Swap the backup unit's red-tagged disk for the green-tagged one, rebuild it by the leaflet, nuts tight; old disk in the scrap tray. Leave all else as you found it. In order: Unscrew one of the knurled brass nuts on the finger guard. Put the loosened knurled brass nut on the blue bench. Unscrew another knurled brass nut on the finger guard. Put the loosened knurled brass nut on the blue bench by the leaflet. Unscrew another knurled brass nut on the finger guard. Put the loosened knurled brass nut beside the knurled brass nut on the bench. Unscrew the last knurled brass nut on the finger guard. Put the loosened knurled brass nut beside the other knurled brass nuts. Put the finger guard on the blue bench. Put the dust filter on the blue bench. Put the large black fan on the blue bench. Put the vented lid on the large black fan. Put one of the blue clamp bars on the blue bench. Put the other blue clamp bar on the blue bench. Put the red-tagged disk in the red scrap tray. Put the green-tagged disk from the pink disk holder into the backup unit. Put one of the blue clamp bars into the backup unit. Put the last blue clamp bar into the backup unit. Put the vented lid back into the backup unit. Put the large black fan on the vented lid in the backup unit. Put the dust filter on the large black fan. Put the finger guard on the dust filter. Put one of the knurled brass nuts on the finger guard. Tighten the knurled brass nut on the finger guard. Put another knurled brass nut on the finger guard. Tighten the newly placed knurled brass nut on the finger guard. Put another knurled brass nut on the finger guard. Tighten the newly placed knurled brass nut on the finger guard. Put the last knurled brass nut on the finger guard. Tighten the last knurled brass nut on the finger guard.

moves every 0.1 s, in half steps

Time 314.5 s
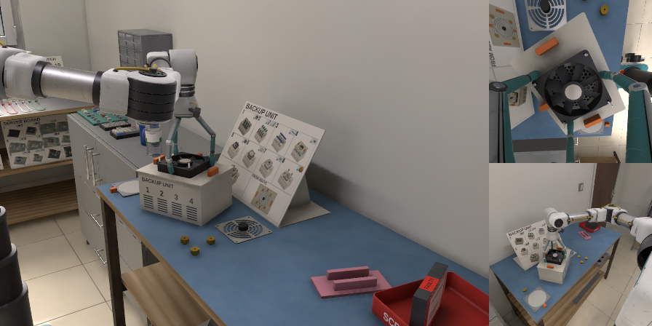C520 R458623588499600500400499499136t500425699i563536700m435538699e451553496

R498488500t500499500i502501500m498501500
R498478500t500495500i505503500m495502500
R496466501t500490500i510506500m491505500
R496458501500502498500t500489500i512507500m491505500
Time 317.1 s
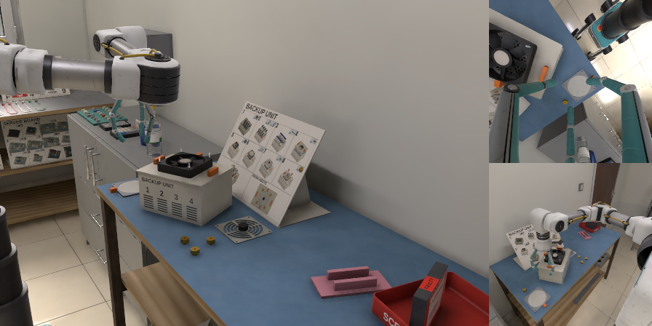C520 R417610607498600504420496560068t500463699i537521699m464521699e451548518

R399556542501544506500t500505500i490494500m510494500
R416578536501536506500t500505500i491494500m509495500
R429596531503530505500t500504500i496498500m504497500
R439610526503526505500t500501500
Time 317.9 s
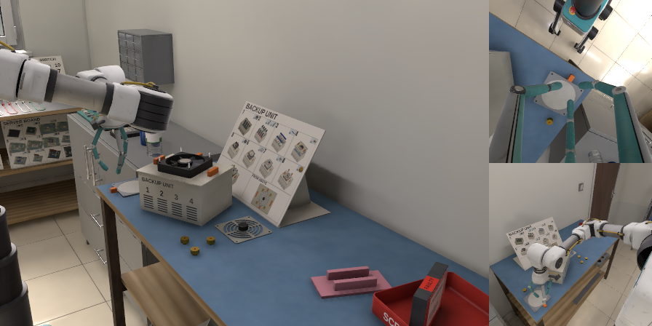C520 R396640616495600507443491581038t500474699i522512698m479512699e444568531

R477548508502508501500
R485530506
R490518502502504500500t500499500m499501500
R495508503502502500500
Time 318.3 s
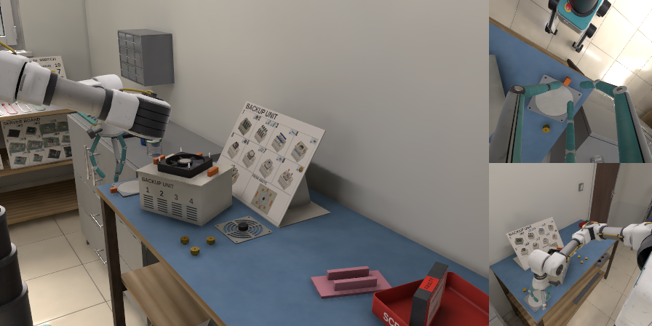C520 R394645617495600508445490583046t500471700i525515699m474515699e442573531

hold
hold
hold
Rt500498500i493496501m507496501
Ri495497502m505497502
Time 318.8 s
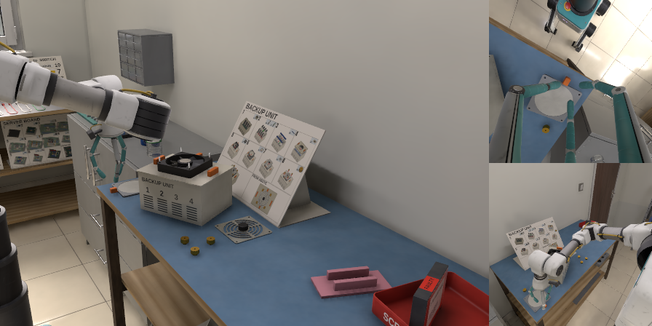C520 R394646617494599508445490583044t500470700i523514700m476514700e442573531

Rt500499500i495497502m505497502
Ri493496500m507496500
Ri491495499m509495499
Ri491495499m509495499
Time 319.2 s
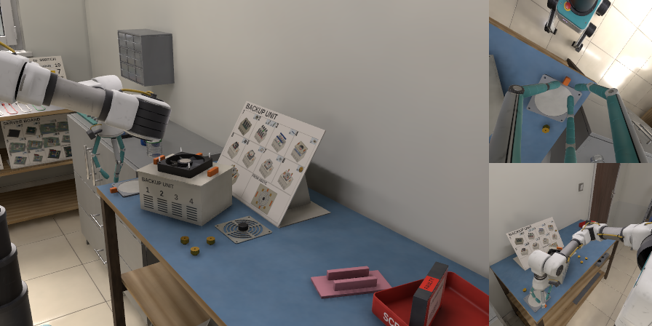C520 R394646617494599508445490583028t500469700i513508701m487508701e442573531

Ri491495499m509495499
hold
Ri497498499
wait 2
R496504501
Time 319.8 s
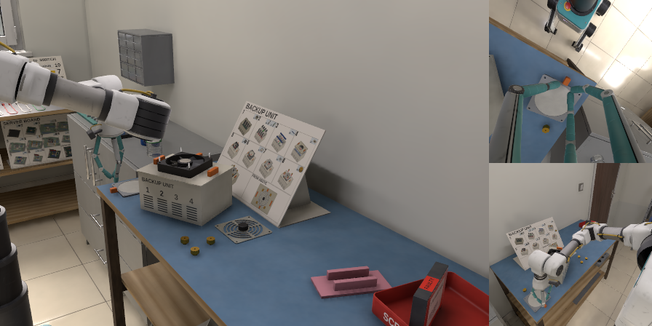C520 R394646617494599508445490583017t500469700i506503699m494504700e442573531

R494512501
R494520501
R495526503500502500500
R494532501
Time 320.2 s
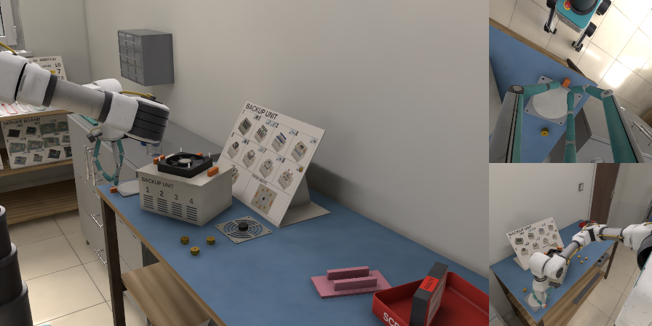C520 R393649618494599508446490583017t500469700i506503699m494504700e441575531

R494534501
R496532501
R498526500
R500520498
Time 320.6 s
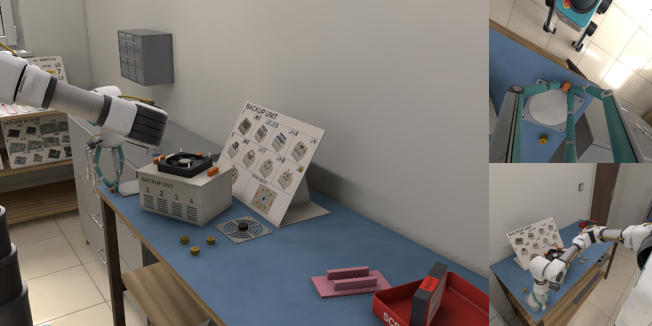C520 R393654618494599508446490584017t500469700i506503699m494504700e440578531

R501514496
hold
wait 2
Rm501499499
hold
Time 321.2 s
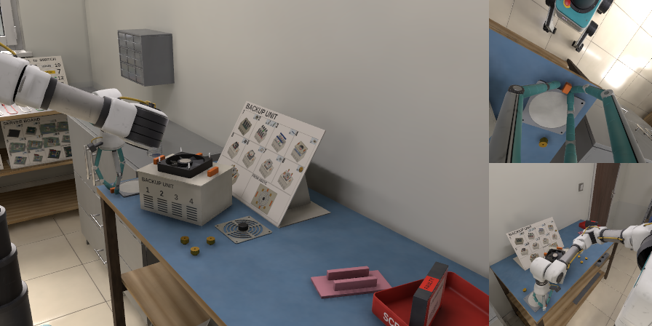C520 R393656617494599508446490584017t500469700i506503699m494503699e440579530

hold
Rt500505500i496498500m504498500
hold
Rt500505500
Rt500505500
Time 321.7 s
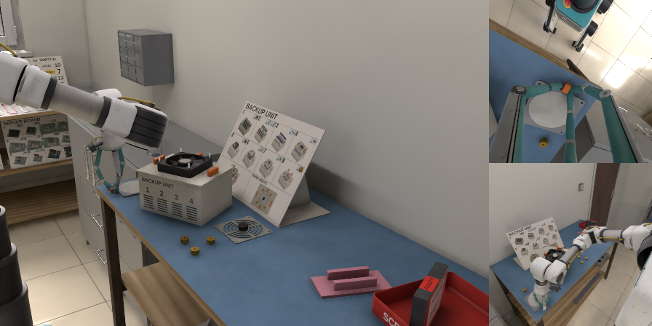C520 R393656617494599508446490584012t500474700i505502700m495502700e440579530

Rt500505500m503499499
Rt500505500
Rt500507497i489494495m511495495
Rt500520493i473485486m527485486
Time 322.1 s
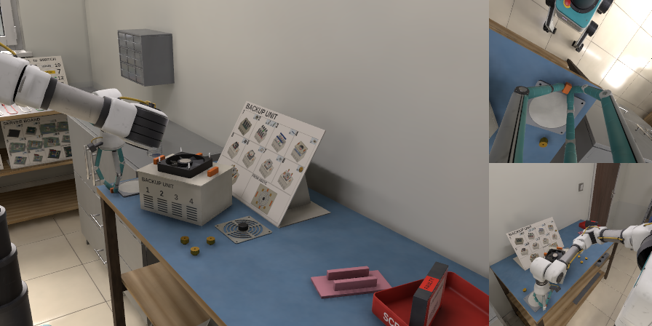C520 R393656617494599508446490584008t500479699i505502700m496502700e440579530

Rt500531487i459477474m540477474
Rt500533486i457476471m543476471
R496496501i457476471
R496490501t500532487
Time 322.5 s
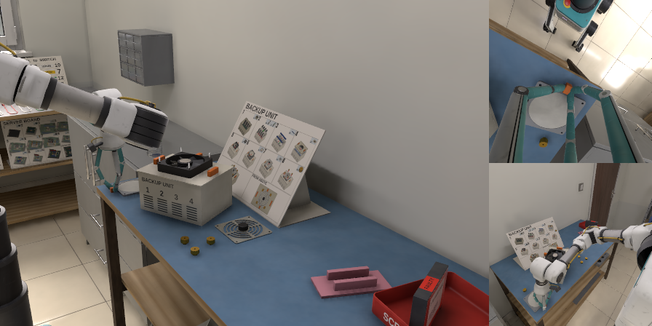C520 R393656617494599508446490584005t500481697i503502700m497502699e440579530

R498484500
R498476500
R498468500
R498458500
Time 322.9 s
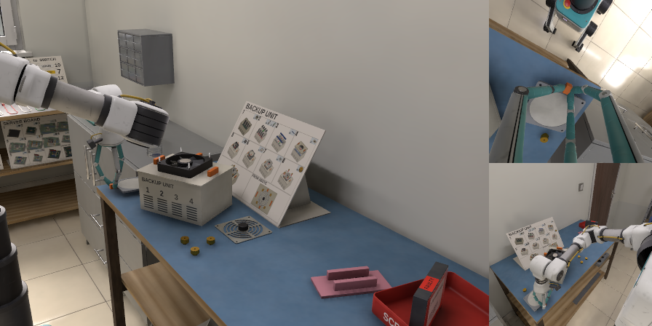C520 R393652617494599509446490584005t500481697i503502700m497502699e440577530

R498456500e511472503
R498458500
R498468500
R496476501
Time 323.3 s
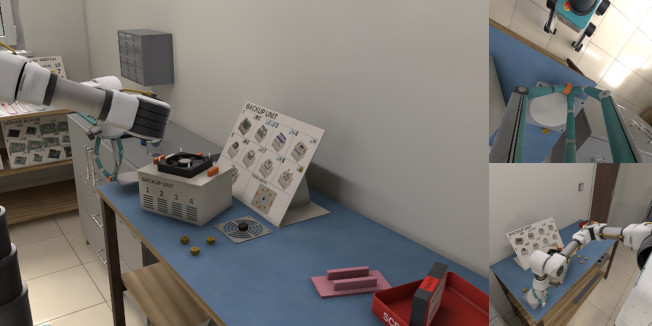C520 R393646617494599509446490584005t500481697i503502700m497502699e442573531

R496484501
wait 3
R498498500
hold
R498496500
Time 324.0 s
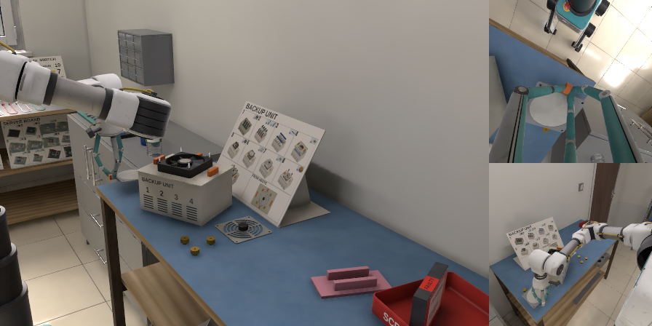C520 R393644617494599508446490584005t500481697i503502700m497502699e442572531

R503480495500498500500
R506460492
R513436488500496500500
R518418483500494500500
